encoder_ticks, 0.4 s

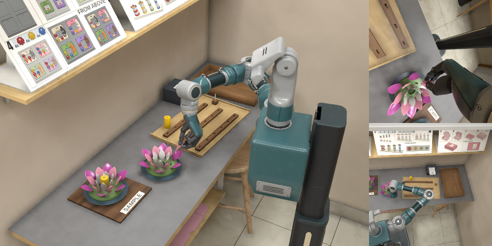R joints 85 67 -82 126 100 -87 -133, 408 -176 119, 51 28 -81, -84 -5 -54, 0, tips 14 41 124, 24 52 125, 5 54 124, -10 42 56, -22 42 51. Torso joints 649. Base. Camera -10 1113 1125, 25 -79 -56, -95 -30 0
3014,2811,1111,3484,3191,1058,536,0,14,41,124,24,52,125,5,54,124,-10,42,56,-22,42,51,649,0,0,2048

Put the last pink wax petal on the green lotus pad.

3078,2776,937,3443,3156,1162,485,0,17,57,117,22,44,121,5,47,122,-10,42,56,-21,42,51,650,0,0,2048
